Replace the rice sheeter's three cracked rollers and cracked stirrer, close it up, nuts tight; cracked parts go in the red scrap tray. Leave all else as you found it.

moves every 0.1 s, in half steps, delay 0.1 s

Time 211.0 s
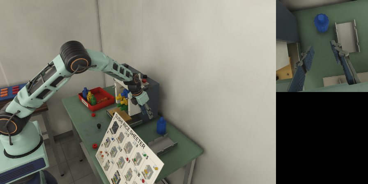C529 R518664479535591520560495420050e446556409

R585520549511508495500
R571524542509506496500
R552526534508504494500
R528520522
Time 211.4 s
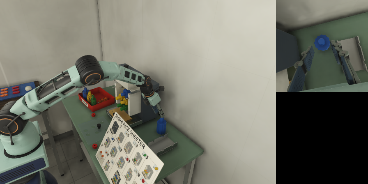C529 R536669488539589524555499416050e453571415

R509512513502502496500
hold
hold
hold
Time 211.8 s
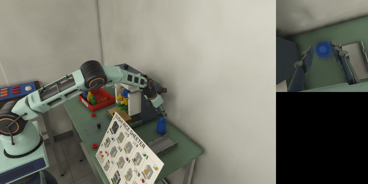C529 R538672490541588525554499416050e453572417

hold
R498506501
R500512500
R498520501501500502500
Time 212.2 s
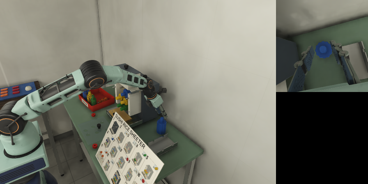C529 R538673490541588525554499416050e454573417

R498526501
R498532501
R498532501502500499500
R500526500
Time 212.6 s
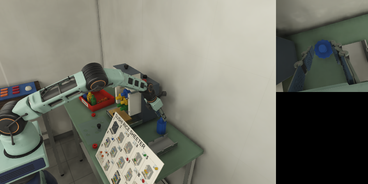C529 R538679491541588526554500416050e455576418

R499520498
R500512500
R498508501
hold
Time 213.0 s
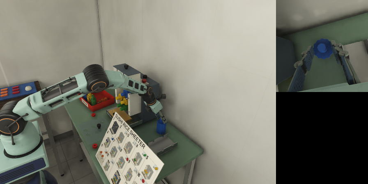C529 R538682491541588526554500416050e455577418

hold
R502498499500500500460
R502498499500500500460
R500500500500500500460
